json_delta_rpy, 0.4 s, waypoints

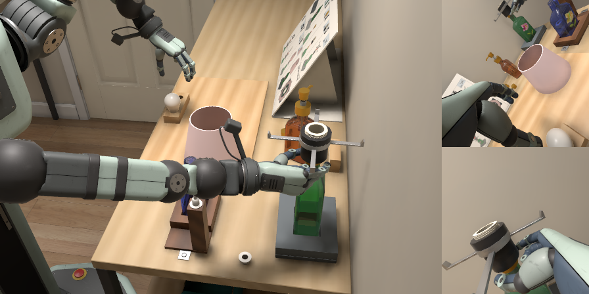R 662 243 988, 25 95 -21, 97 -25 -1, 29, tips 13 11 104, 13 68 105, 5 36 62, -8 33 55. L 224 470 940, 8 2 -100, -100 -1 -8, 70, tips 13 2 105, 20 -81 105, 5 -81 106, -8 -34 55. Base. Camera 829 -372 1545, -38 67 -64, 89 46 -5

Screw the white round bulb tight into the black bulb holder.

{"right": {"position": {"x": -0.8, "y": 0.5, "z": 0.4}, "thumb": {"thumb_x": -0.3, "thumb_y": -0.4, "thumb_z": 0.0}, "index": {"index_x": 0.0, "index_y": -0.7, "index_z": -0.1}, "middle": {"middle_x": 0.0, "middle_y": 0.5, "middle_z": -0.5}, "ring": {"ring_x": 0.0, "ring_y": 0.0, "ring_z": 0.1}}, "left": {"position": {"x": -31.1, "y": 9.8, "z": -40.7}, "rotation": {"roll": -1.4, "pitch": 3.5, "yaw": 5.1}, "thumb": {"thumb_x": -0.1, "thumb_y": 0.0, "thumb_z": 0.0}, "index": {"index_x": 0.2, "index_y": -0.4, "index_z": 0.0}, "middle": {"middle_x": 0.4, "middle_y": 0.1, "middle_z": 0.0}, "ring": {"ring_x": 0.0, "ring_y": 0.0, "ring_z": -0.4}}}
